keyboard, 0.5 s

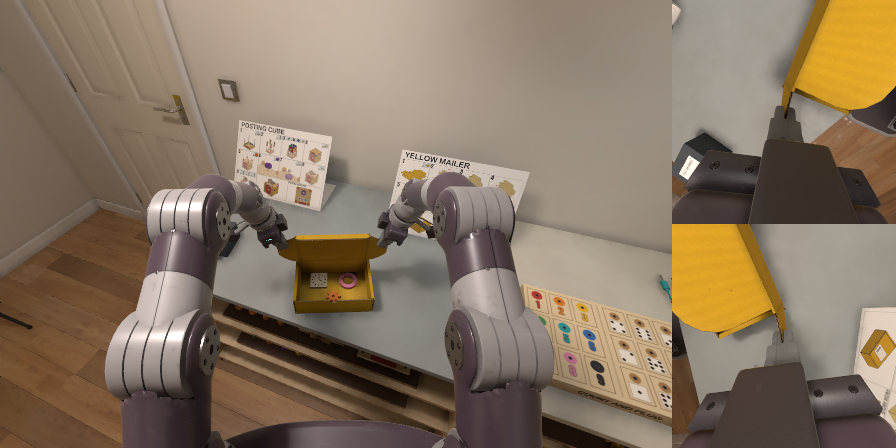R 137 636 582, -23 95 21, 19 -17 97, 2. L -154 636 574, 23 95 22, 23 16 -96, 2. Base. Camera 819, 0 70 72, 100 0 0

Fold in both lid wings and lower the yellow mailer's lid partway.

R> a5 f3 s13 k4 e18 j5 L> d6 f3 s13 k4 q18 l5
